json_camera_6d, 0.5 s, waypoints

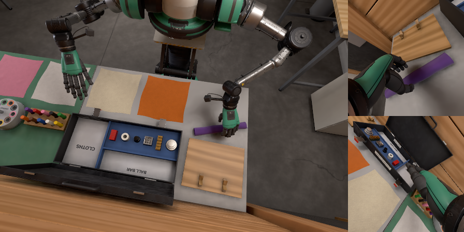R -395 -166 794, -2 37 93, 16 92 -37, 29, tips 56 104 74, 27 144 97, 5 153 102, -18 145 97, -40 123 85. L 236 54 875, -1 35 94, -14 -93 35, 54, tips 15 -12 124, 21 -81 125, 4 -81 125, -12 -82 122, -27 -84 109. Base. Camera 1687, 1 -35 -94
{"right": {"position": [-0.395, -0.166, 0.794], "rotation": [0.988, -0.139, 0.072, 0.155, 0.917, -0.367], "gripper": 0.029, "thumb": [0.056, 0.104, 0.074], "index": [0.027, 0.144, 0.097], "middle": [0.005, 0.153, 0.102], "ring": [-0.018, 0.145, 0.097], "little": [-0.040, 0.123, 0.085]}, "left": {"position": [0.236, 0.054, 0.875], "rotation": [-0.990, 0.128, -0.060, -0.141, -0.926, 0.349], "gripper": 0.054, "thumb": [0.015, -0.012, 0.124], "index": [0.021, -0.081, 0.125], "middle": [0.004, -0.081, 0.125], "ring": [-0.012, -0.082, 0.122], "little": [-0.027, -0.084, 0.109]}, "base": [0.000, 0.000, 0.000]}

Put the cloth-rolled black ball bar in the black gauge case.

{"right": {"position": [-0.395, -0.166, 0.794], "rotation": [0.988, -0.138, 0.072, 0.155, 0.917, -0.367], "gripper": 0.029, "thumb": [0.056, 0.104, 0.075], "index": [0.027, 0.144, 0.096], "middle": [0.005, 0.153, 0.102], "ring": [-0.017, 0.144, 0.098], "little": [-0.040, 0.123, 0.085]}, "left": {"position": [0.235, 0.063, 0.904], "rotation": [-0.990, 0.127, -0.060, -0.140, -0.926, 0.349], "gripper": 0.054, "thumb": [0.015, -0.012, 0.124], "index": [0.021, -0.082, 0.125], "middle": [0.004, -0.081, 0.125], "ring": [-0.012, -0.081, 0.122], "little": [-0.027, -0.084, 0.109]}, "base": [0.000, 0.000, 0.000]}
